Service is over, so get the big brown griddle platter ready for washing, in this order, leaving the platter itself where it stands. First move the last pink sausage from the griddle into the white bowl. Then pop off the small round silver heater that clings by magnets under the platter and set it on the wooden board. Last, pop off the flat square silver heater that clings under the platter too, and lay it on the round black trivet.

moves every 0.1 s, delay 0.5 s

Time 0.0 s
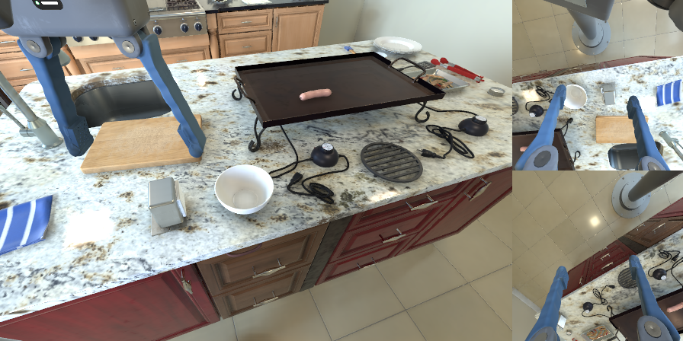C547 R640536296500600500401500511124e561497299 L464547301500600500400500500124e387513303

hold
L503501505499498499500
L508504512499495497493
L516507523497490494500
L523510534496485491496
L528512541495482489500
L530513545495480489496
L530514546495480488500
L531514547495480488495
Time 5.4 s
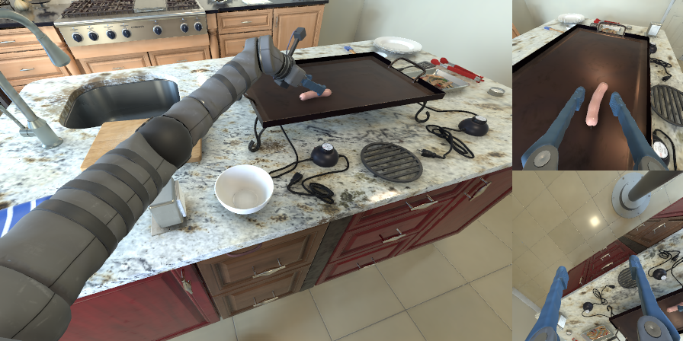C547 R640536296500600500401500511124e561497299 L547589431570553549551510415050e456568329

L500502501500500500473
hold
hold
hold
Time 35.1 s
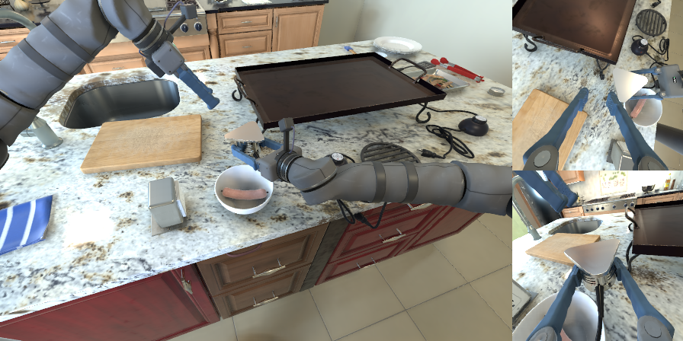C547 R487603372439529574577499563060e607570304 L466575382548584525545501411038e383558312

R441508540500492500500 L434490491497495497500
R442508540500492500500 L434489490497495497500
R444508539500493499500 L434489490498494497500
R451506534500494499500 L434489490498494497500
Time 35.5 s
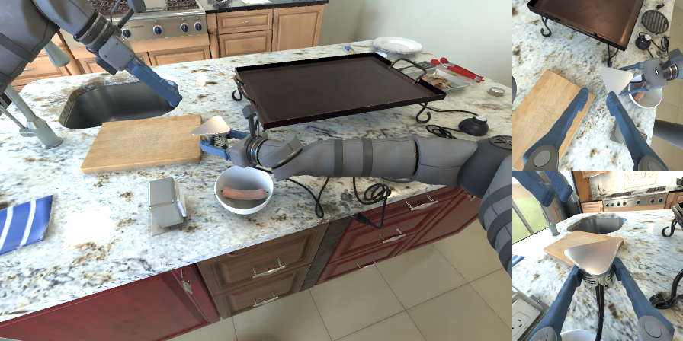C547 R467603377428531563566499575060e589564313 L447572379549583526550498414038e371557300

R461504527500495499500 L433489490498494497500
R476501518 L434489491498494497500
L436490491498495497500
L445492492498495498500
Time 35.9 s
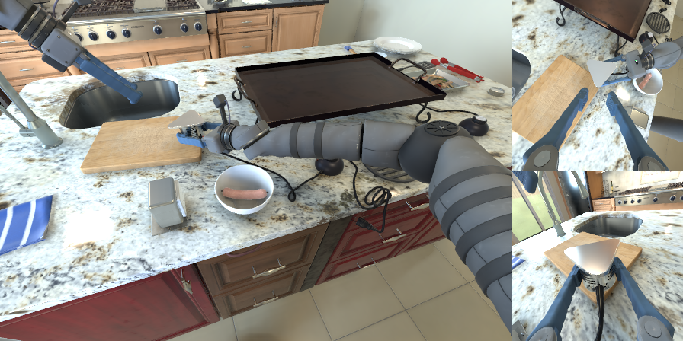C547 R447605389422531554557500582060e566562318 L425569376550582527555493417038e363555290

L457493493498496499500
L473496496
L487498498499499500500
hold
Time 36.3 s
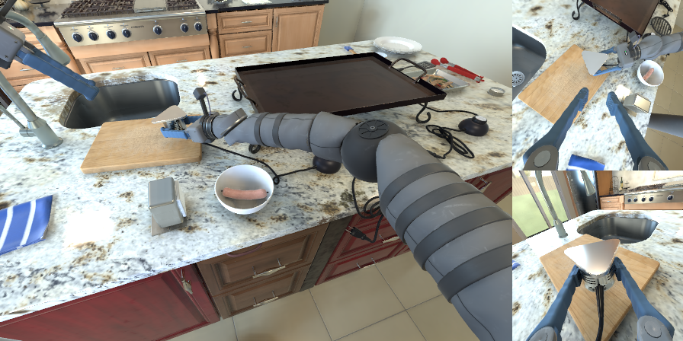C547 R430608400418532547549500587060e543561317 L400564372552580529561489422038e358552281

L500500500
hold
hold
hold
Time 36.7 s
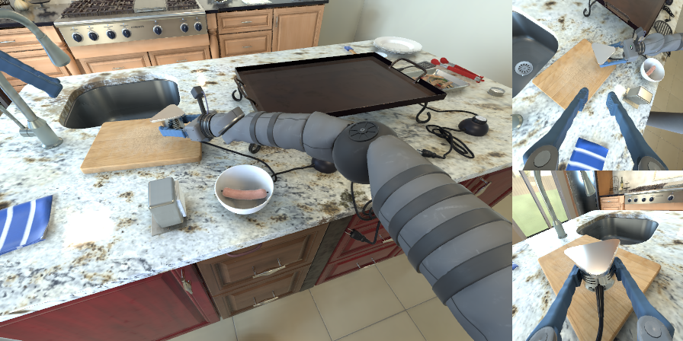C547 R429608401418532547549499587060e542561316 L384562370553580530564485425038e356550278

R499500500
hold
hold
hold
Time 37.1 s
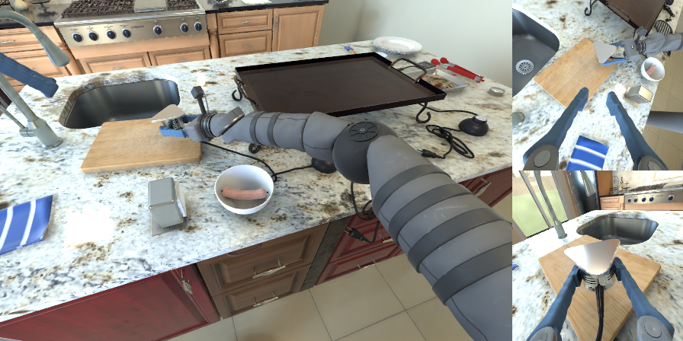C547 R430608401418532547549499587060e542561316 L383562370553580529564485425038e356550278

hold
hold
hold
hold
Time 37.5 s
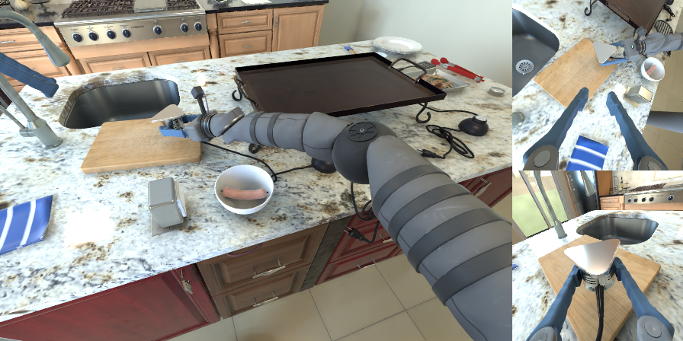C547 R429608401418532547549499587060e541561316 L383562370552580529564485425038e356550278

R500508499
R500516499
R500522500
R500523500500500500540
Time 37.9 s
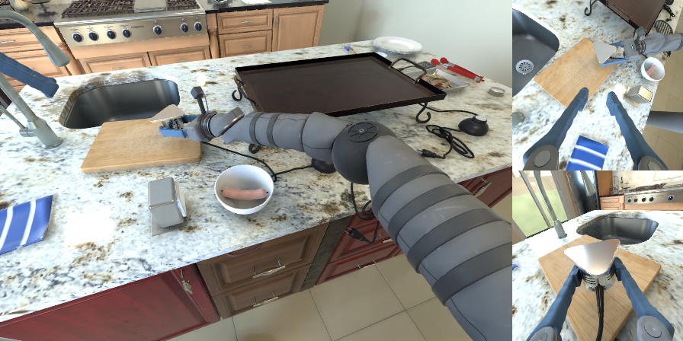C547 R429608401418532547549499587060e541561316 L383562370552580529564485425038e356550278

R500517500500500500540
R499509500500500500540
R500502500500500500540
R500501500500500500532
